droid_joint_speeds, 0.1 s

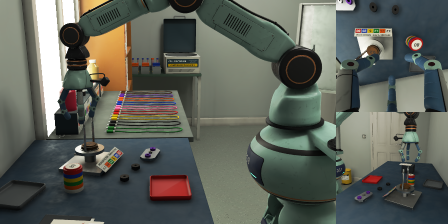R joints 8 48 63 0 64 -52, 636 -89 202, 0 0 -100, 72 70 0, 65, tips 0 -41 146, 35 21 147, -35 20 147. Torso joints 319. Base. Camera 416 1029 516, -5 -96 -26, -100 5 0

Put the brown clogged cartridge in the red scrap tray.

[0.33, 0.06, -0.19, 0.02, 0.13, -0.34, 0.54, 0.000, 0.000, 0.000, 0.000, 0.000, 0.000, 0.000, 0.000, 0.000, 0.000, 0.000, 0.000, 0.00]
